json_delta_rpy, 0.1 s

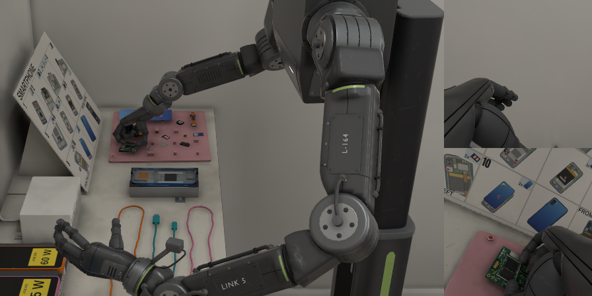R 427 -436 13, 10 22 -97, 95 -31 3, 15, tips 14 19 90, 14 58 91, 5 37 60, -8 34 53, -18 33 48. L 510 270 249, 30 -94 17, -91 -34 -23, 81, tips 13 10 103, 18 -89 104, 3 -89 105, -11 -90 102, -24 -88 86. Base. Camera 450 1328 971, -13 -87 -48, -99 14 3

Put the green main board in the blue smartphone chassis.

{"right": {"grip": 0.16, "middle": {"middle_x": 0.0, "middle_y": 0.1, "middle_z": -1.2}}}
